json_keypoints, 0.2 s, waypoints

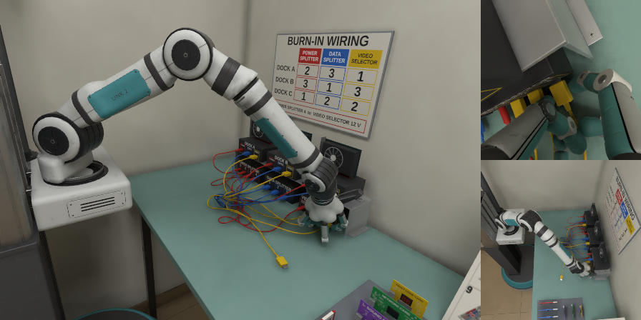R 673 -338 827, 52 15 -84, -85 -3 -53, 39, tips 0 28 99, 24 -4 144, 16 22 108, -16 22 108, -17 -3 145. Base. Camera 16 -758 1305, 56 75 -36, 81 -58 6
{"arm": {"points": [611.4, -356.1, 927.7, 698.4, -336.7, 842.0, 648.3, -338.7, 811.0], "thumb": [0.0, 28.3, 99.5], "index": [24.0, -3.6, 144.3], "middle": [15.8, 22.1, 108.2], "ring": [-15.6, 21.8, 108.0], "little": [-17.0, -2.9, 145.2]}, "base": [0.0, 0.0, 0.000]}

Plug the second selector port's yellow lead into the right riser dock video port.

{"arm": {"points": [611.5, -356.2, 927.4, 698.3, -336.8, 841.7, 648.7, -338.7, 811.0], "thumb": [0.0, 27.8, 99.8], "index": [20.6, -4.5, 145.7], "middle": [15.7, 22.1, 108.2], "ring": [-16.0, 21.6, 108.2], "little": [-14.7, -4.2, 147.0]}}
